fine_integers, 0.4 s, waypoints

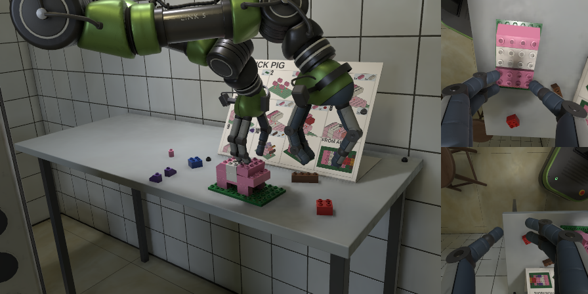R 397 -406 911, 0 1 -100, -49 87 0, 33, tips 0 -26 146, 12 24 147, -12 24 147. L 417 -147 838, -4 1 -100, 93 36 -3, 43, tips 0 30 146, 12 -30 147, -12 -30 147. Base. Camera -20 -894 1138, 41 86 -31, 89 -45 -6
39700,-40603,91123,-7924,30368,92,3283,0,-2562,14599,1152,2426,14678,-1151,2435,14687,41667,-14660,83846,-17531,-25622,151,4290,0,3043,14583,1152,-2956,14712,-1151,-2958,14722,0,0,0

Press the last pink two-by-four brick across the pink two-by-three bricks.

39628,-40551,91158,-7939,30421,-84,3305,0,-2564,14587,1152,2438,14672,-1151,2453,14656,41626,-14451,82086,-17623,-25747,409,1809,0,1269,14087,1151,-1595,14315,-1151,-1580,14325,35,-22,2
